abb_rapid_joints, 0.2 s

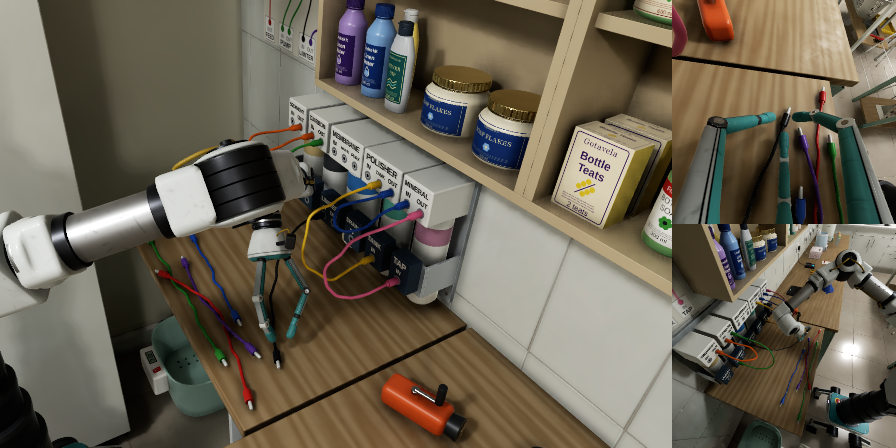R joints 120 25 -132 90 -78 99 80, 498 -260 46, -21 -60 -77, -90 43 -10, 29, tips 0 -21 200, 18 11 200, -18 11 200. Torso joints 288. Base. Camera 126 -899 780, 51 67 -54, 82 -57 8
MoveAbsJ [119.8,24.9,-132.4,90.2,-78.1,98.6,80.3], vmax, fine, tool0;
g_MoveTo 29.2;
Set_thumb [0.0,-21.2,199.5];
Set_index [17.9,10.6,199.5];
Set_middle [-18.0,10.7,199.5];
Set_torso [288.0];
Set_base [0.0,0.0,0.0];

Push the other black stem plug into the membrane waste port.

MoveAbsJ [119.5,25.0,-131.9,90.2,-78.5,98.9,80.4], vmax, fine, tool0;
g_MoveTo 29.6;
Set_thumb [0.0,-20.4,199.7];
Set_index [18.2,10.8,199.6];
Set_middle [-17.5,10.4,199.4];
Set_base [-0.1,0.0,0.0];
